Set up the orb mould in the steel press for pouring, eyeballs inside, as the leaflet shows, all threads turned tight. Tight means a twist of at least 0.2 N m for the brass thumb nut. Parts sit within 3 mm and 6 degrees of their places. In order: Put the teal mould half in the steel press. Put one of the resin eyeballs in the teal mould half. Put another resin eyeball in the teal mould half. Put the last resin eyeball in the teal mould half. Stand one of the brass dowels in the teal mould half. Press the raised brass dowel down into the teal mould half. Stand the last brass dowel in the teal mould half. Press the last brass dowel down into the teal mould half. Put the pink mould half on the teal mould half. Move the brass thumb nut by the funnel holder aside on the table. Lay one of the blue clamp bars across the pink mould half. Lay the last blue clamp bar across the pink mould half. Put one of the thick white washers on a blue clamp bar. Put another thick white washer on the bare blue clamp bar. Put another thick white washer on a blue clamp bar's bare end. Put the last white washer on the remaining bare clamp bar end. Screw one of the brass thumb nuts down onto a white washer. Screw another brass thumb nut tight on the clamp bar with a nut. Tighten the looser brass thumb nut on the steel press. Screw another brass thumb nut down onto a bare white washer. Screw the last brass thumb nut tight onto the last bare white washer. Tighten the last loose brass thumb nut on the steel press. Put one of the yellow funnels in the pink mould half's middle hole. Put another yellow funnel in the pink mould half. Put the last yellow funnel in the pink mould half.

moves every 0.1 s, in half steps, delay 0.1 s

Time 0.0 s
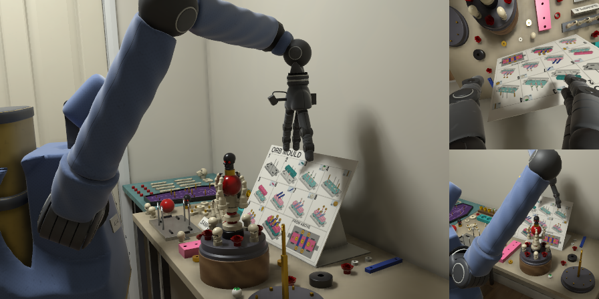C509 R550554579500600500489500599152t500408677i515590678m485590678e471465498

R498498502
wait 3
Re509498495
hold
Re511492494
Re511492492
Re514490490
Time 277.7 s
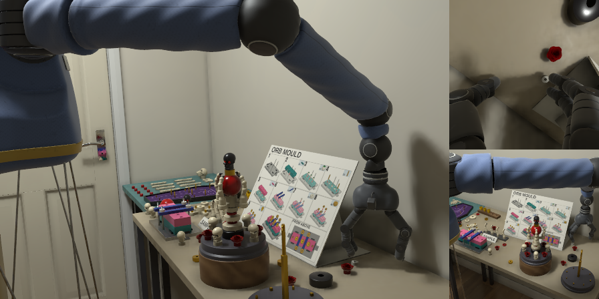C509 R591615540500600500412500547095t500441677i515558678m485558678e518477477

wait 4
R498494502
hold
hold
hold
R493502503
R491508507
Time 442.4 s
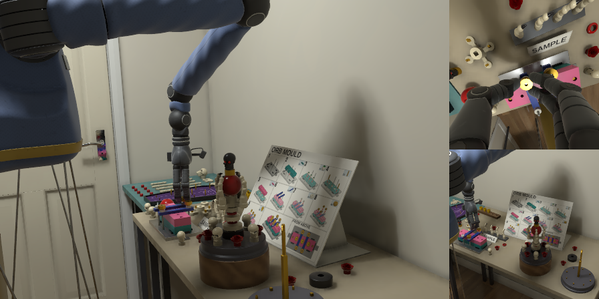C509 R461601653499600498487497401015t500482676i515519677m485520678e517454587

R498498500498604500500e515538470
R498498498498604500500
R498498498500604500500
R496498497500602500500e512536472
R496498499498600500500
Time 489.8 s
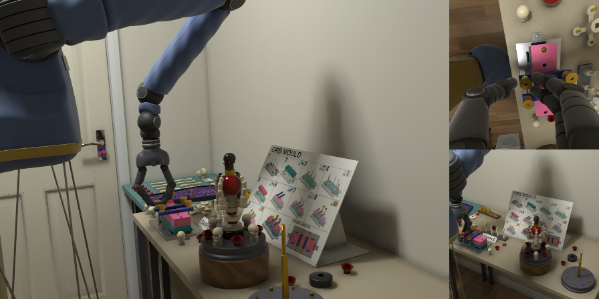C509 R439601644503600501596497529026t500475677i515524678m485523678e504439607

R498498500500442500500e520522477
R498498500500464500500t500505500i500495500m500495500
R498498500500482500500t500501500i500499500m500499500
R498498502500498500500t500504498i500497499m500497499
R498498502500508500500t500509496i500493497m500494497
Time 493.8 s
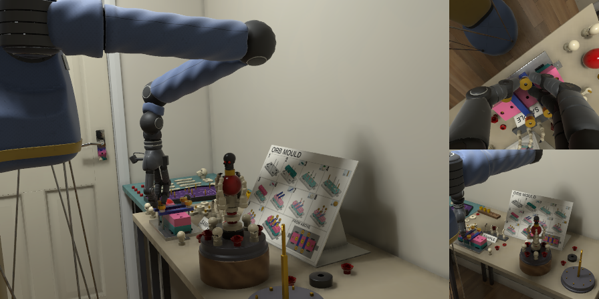C509 R439602643501600502535498593015t500481676i515518678m485518677e520479582

R498498502500516500500t500499500i500501500m500501500
Rt500499500i500503500m500502500
Rt500497500i500504500m500503500
Rm500503500
hold
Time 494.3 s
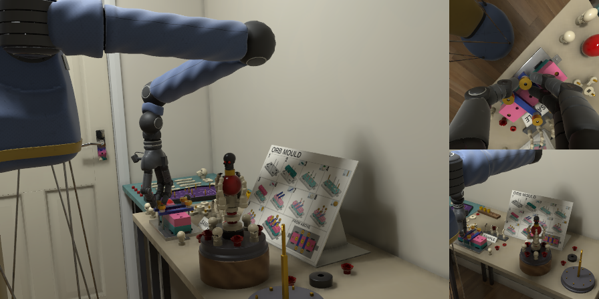C509 R439602643501600502546497589020t500478677i515521678m485520678e519480582

R498498502500498500500t500499500
R498498500500480500500t500499500i500501500m500501500e503488496
R498498500500456500500t500498500m500501500
R500496500500432498500
R500494500500414500500
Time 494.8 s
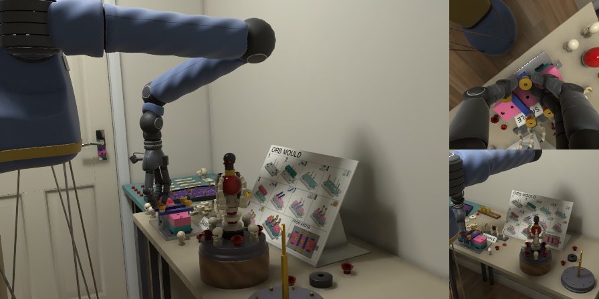C509 R439602643500600503526497597025t500476677i515523678m485523678e519478582

R502494502500406500500e503480494
R502496502500406500500
R500498502502406500500m500501500e500476498
R500500502502404500500
R502498502500404500500
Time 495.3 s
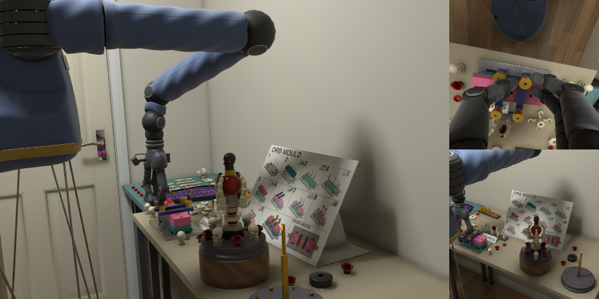C509 R440601643499600502444497583025t500475676i515523678m485523678e520473583

R499498504500404500500e499476508
R497498504500402500500
R497498504502402500500
R497496504502400500500e494470513
R497498504500400500500
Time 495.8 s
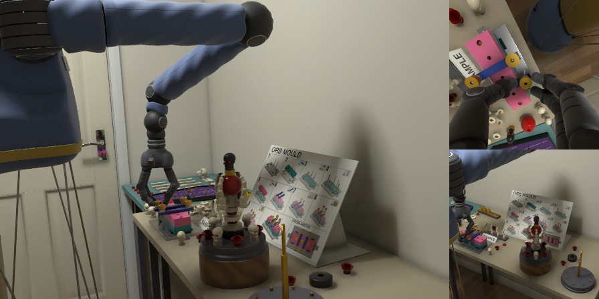C509 R441601644497600500400497508026t500475676i515523678m485524678e518466586

R497498504500400498500
R495500505502400500500
R495498503502402500500e489472519
R498498502500402500500
R495498503500400500500
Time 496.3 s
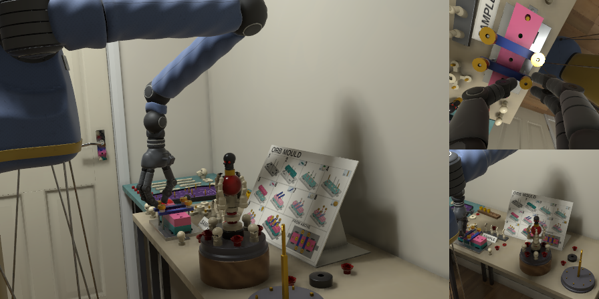C509 R440601644498600498440497420026t500475676i515523678m485524678e514457594

R495498503500398500500e484470526
R494498501502396500500
R494498501502396500500
R494498499502396500500e480468525
R494498499500396500500
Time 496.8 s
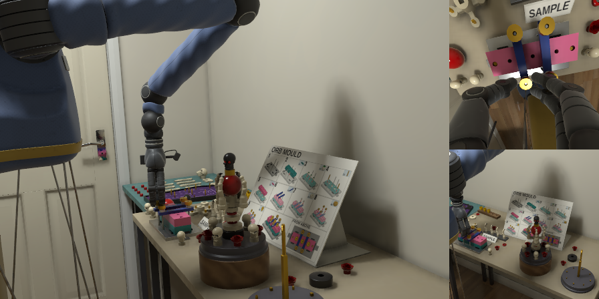C509 R440601645500600497521497402026t500475676i515523678m485524678e511451599

R494496499500398500500
R494498499502398500500
R496498497502398500500e483474516
R498498498502402500500
R496498497500402500500
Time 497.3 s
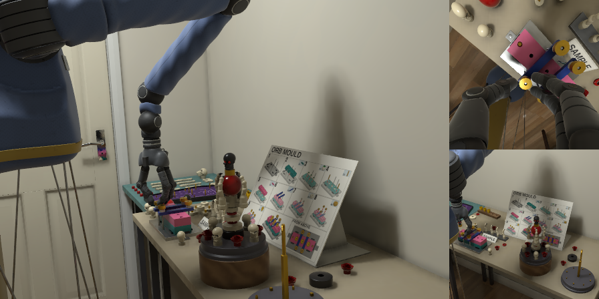C509 R439601644503600499592497460026t500475676i515523678m485524678e506442606

R496498497500400500500
R498500498500400500500e489476508
R498502498502406500500t500504500i500497500m500497500
R498500500502422500500t500505500i500496500m500496500e513512484
R498498500500442500500e522524477
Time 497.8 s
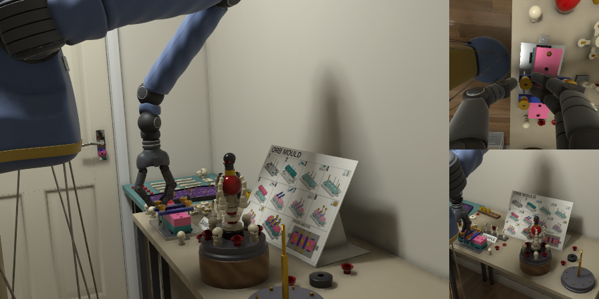C509 R439602643502600501589497545023t500477676i515522678m485523678e502436609

R500500498500466500500t500505500i500496500m500496500
R498498500500486500500t500504500i500496500m500496500
R496498501500500500500t500499500i500501500m500496500
R495498503500510500500t500502499i500499500m500499500
R497498504500528500500t500506498i500496499m500497499
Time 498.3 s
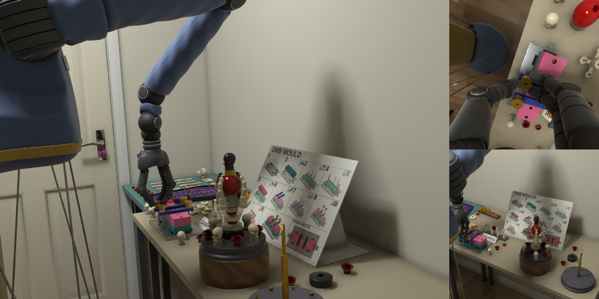C509 R439602643502600502579498561017t500480677i515519678m485518678e505439606

R498498502500550500500t500508497i500495498
R497498504498574500500t500506498i500496499
R497498504498590500500t500507497i500496498m500495498
R497498504498596498500t500508497i500495498e512524490
R497498504498600498500t500509496i500494498m500494497
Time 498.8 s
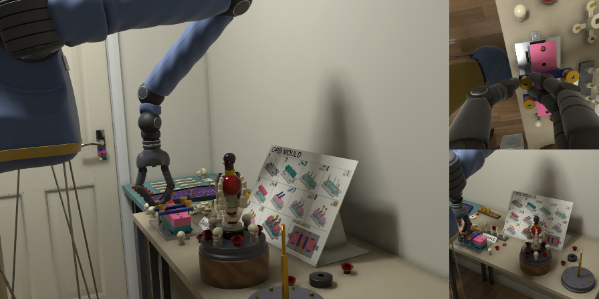C509 R439602644502600500600498498014t500481676i515518677m485518678e507445604

R499498504498600500500t500511496i500493498m500493497e512524486
R499498504500600500500
R499498504500598498500
R499498504498602498500
R502498502498604500500e518528474
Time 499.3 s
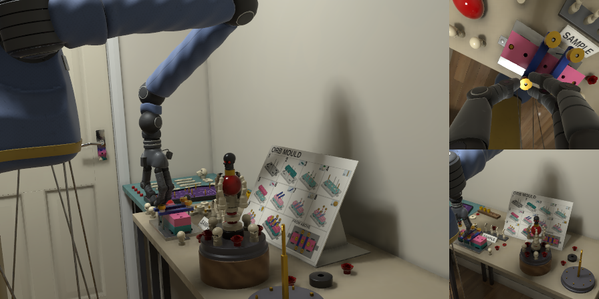C509 R439602644502600498566497425013t500482676i515517678m485518677e510451601

R502498502500602500500
R502498502500602500500
R502498500498604500500e516528472
R500498500498602500500
R500498500498602498500
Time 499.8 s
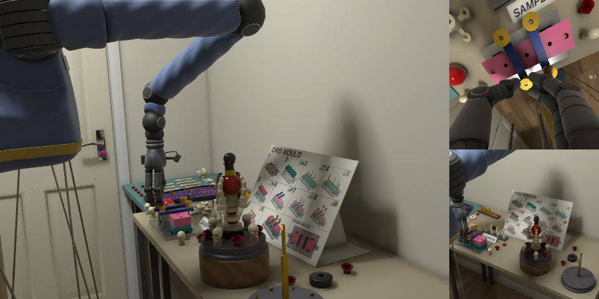C509 R440602645499600497478497403013t500482676i515517678m485518677e514459594

R500498498498604500500e515530470
R500498498500604500500
R498498498500600500500
R498498498498600500500e512528474
R498498500498598500500
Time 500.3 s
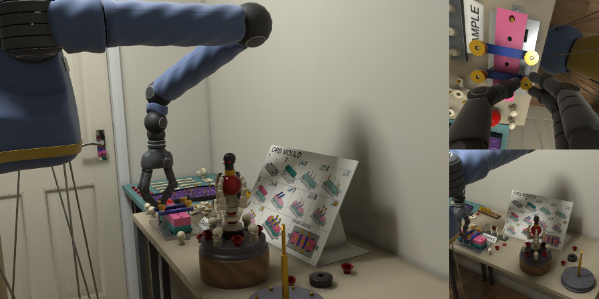C509 R441602644497600499408497460013t500482676i515517678m485518677e518467587

R498498500498598500500
R496498497500598500500e505524479
R496498499500592500500e501500492
R496498499498592500500
R496498499498594500500e503510490
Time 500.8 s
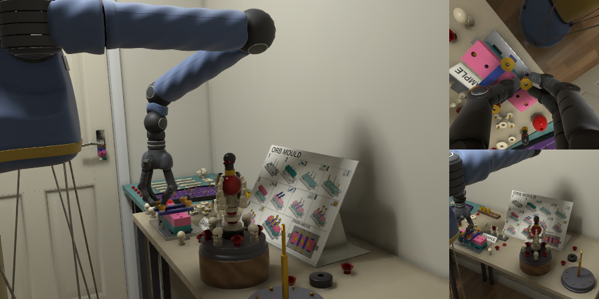C509 R441602643498600501411497545013t500483676i515518678m485518677e519472583

R496498499500594500500
R496498501500594500500
R496498501500594500500e502522490
R494498501498594500500
R493498503498596500500
